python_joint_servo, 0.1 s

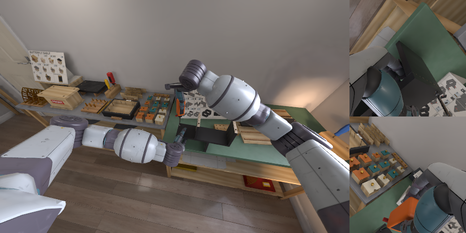R joints 74 24 -62 110 41 -90 50, 657 75 332, 1 -1 -100, 94 35 0, 35, tips 15 29 152, 30 83 154, 6 86 155. L joints 70 40 -104 120 -5 -68 -88, 605 30 125, 96 -27 0, 0 0 100, 50, tips 21 -23 153, 30 -93 155, 5 -93 155. Torso joints 551. Base. Camera 130 14 754, 70 12 -71, 17 -99 0
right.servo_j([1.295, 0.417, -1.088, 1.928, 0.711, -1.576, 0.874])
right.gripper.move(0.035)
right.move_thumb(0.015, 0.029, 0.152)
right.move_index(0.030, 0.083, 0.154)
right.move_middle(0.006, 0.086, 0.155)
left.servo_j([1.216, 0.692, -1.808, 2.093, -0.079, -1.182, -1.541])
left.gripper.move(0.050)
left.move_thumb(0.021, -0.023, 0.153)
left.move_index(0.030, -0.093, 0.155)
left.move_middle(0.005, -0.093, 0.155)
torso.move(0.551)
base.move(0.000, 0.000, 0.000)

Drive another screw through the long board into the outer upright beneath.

right.servo_j([1.286, 0.417, -1.095, 1.924, 0.700, -1.575, 0.883])
right.gripper.move(0.021)
right.move_thumb(0.025, 0.069, 0.139)
right.move_index(0.029, 0.058, 0.144)
right.move_middle(0.007, 0.069, 0.149)
left.servo_j([1.218, 0.692, -1.807, 2.092, -0.077, -1.181, -1.543])
left.gripper.move(0.049)
left.move_thumb(0.021, -0.024, 0.153)
left.move_index(0.030, -0.092, 0.155)
left.move_middle(0.005, -0.092, 0.155)
